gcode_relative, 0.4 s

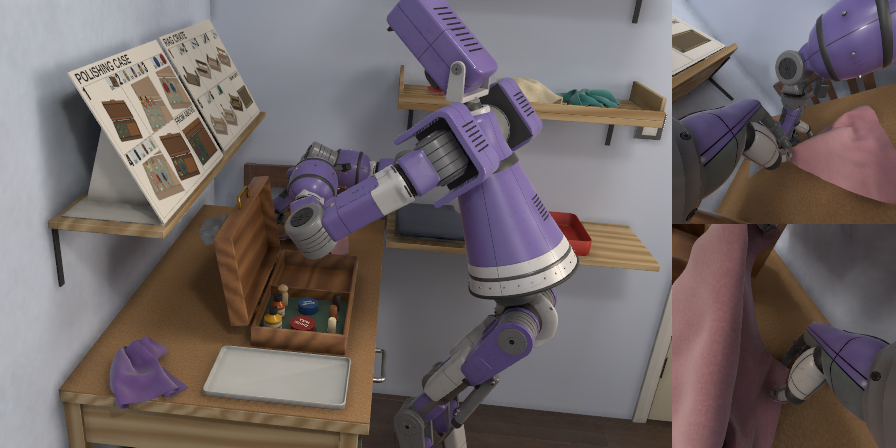R 607 -52 16, -1 0 -100, 44 90 -1, 24, tips 15 20 124, 15 74 126, 6 44 74, -10 40 66. L 516 2 157, 17 -12 -98, -81 55 -21, 0, tips 15 -41 123, 19 -54 124, 6 -45 63, -10 -43 56. Base. Camera -390 1459 826, 44 -81 -39, -87 -50 5

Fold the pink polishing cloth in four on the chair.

T1 G91 G1 X-0.2 Y-0.4 Z-4.5 A0.0 B0.0 C0.0 S20.2
T1 M100 (thumb) 0.5 4.4 -0.1
T1 M100 (index) 1.0 -4.1 -0.7
